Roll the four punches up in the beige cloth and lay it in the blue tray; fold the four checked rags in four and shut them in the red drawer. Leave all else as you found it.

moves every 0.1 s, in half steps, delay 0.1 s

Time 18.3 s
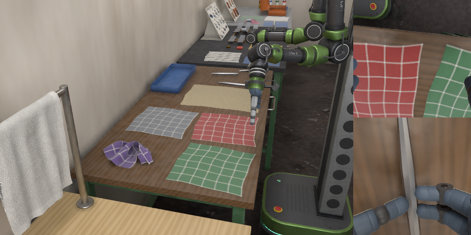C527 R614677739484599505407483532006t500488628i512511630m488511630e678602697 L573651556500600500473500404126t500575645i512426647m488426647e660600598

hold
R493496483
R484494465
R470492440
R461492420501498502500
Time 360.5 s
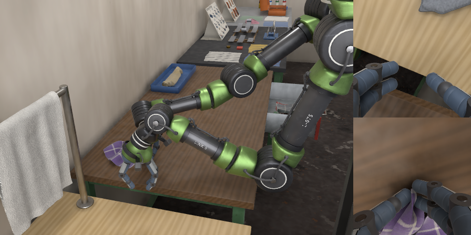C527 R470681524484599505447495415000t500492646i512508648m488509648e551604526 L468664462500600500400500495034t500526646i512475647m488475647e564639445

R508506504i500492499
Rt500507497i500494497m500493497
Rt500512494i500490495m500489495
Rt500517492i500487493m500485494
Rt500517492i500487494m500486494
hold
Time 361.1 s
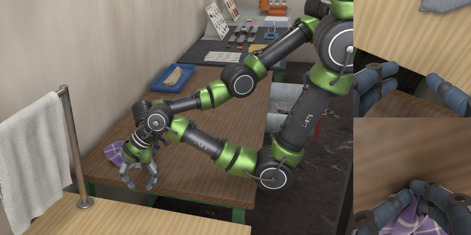C527 R470682524484599505447495415000t500493646i512506647m488508647e551604526 L468664462500600500400500495034t500526646i512475647m488475647e564639445

Rt500516492
Ri500487494m500485493
R507500502500498500500t500521488i500483492m500482491
R508496504500496500500m500481491
R508488504502492499500
R508478506501488497500
R508468506503484497500
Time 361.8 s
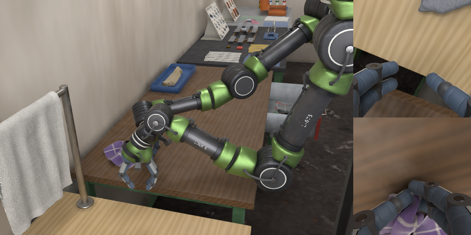C527 R470682525484599505448496414000t500494645i512505646m488508647e552605526 L468664462500600500400500495034t500526646i512475647m488475647e564639445

R511462507503478495500t500515493i500489495m500487494
R514462512503472495500t500510496i500493497m500491496
R517460516502468493500
R518462517502468493500
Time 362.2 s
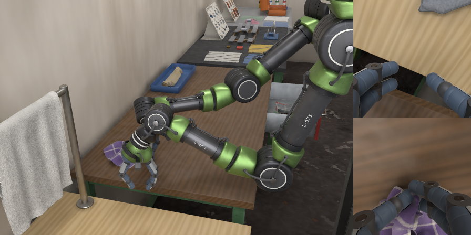C527 R471676526486599504459498409000t500494645i512505647m488508647e557611527 L468664462500600500400500495034t500526646i512475647m488475647e564639445

R518466517503472495500
R516476512503480497500
hold
hold
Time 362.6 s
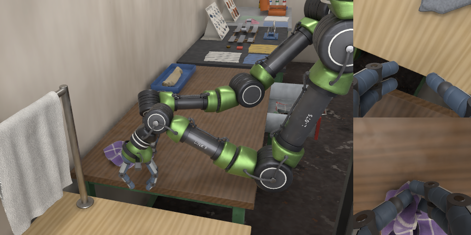C527 R473672528488599504472500404000t500494645i512505647m488508647e560615528 L468664462500600500400500495034t500526646i512475647m488475647e564639445

R503496501500498500500
hold
hold
hold
hold
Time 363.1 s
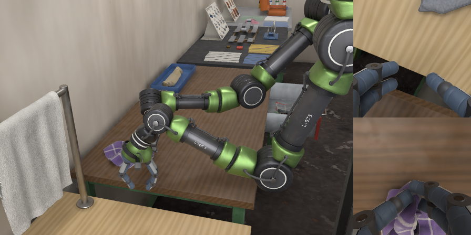C527 R474671528488599504474501403000t500494645i512505647m488508647e560615528 L468664462500600500400500495034t500526646i512475647m488475647e564639445

R506496506500494500500
R507494510501486497500 L503498501
R512494517501476497500 L501498504
R513492523503468497500 L500498506
R517492526503462497500 L499498509
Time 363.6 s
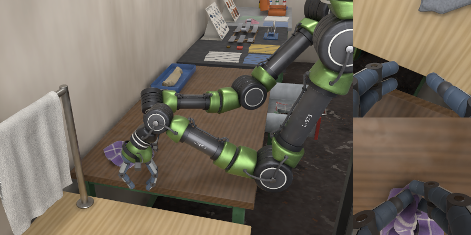C527 R474670529489599503481501402000t500494645i512505647m488508647e561617529 L468664462500600500400500495034t500526646i512475647m488475647e564639445

R515490527503460497500 L497498509
R517490528503458497500 L497498511
R515490529503458497500 L496500514
R515490529503458497500 L495500516
